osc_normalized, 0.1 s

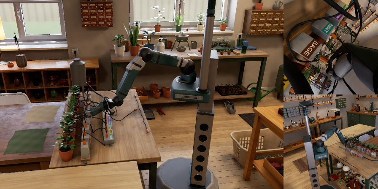R 689 405 139, 98 -4 -22, 4 100 0, 0, tips 15 36 106, 19 51 108, 6 45 62. Base. Camera -10 1789 909, 20 -90 -39, -98 -22 1

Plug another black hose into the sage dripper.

[0.000, 0.000, 0.000, 0.000, 0.000, 0.000, 1.00, 0.000, 0.000, 0.000, 0.000, 0.000, 0.000, 0.000, 0.000, 0.000, 0.000, 0.000, 0.000]
